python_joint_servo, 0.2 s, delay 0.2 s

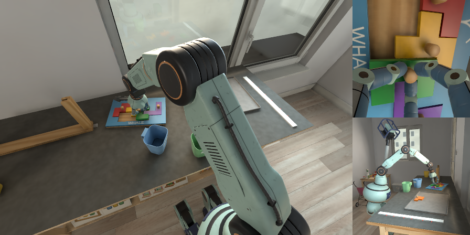R joints -13 33 85 -5 33 63, 605 135 48, 30 5 -95, 66 -74 16, 13, tips 0 -15 146, 11 6 146, -14 7 146. Torso joints 152. Base. Camera 50 177 636, 56 -27 -79, -44 -90 0
arm.servo_j([-0.219, 0.584, 1.481, -0.096, 0.577, 1.104])
arm.gripper.move(0.013)
arm.move_thumb(0.000, -0.015, 0.146)
arm.move_index(0.011, 0.006, 0.146)
arm.move_middle(-0.014, 0.007, 0.146)
torso.move(0.152)
base.move(0.000, 0.000, 0.000)

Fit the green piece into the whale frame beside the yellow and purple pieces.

arm.servo_j([-0.214, 0.580, 1.528, -0.084, 0.494, 1.095])
arm.gripper.move(0.000)
arm.move_thumb(-0.001, -0.006, 0.142)
arm.move_index(0.007, 0.002, 0.144)
arm.move_middle(-0.004, -0.001, 0.140)
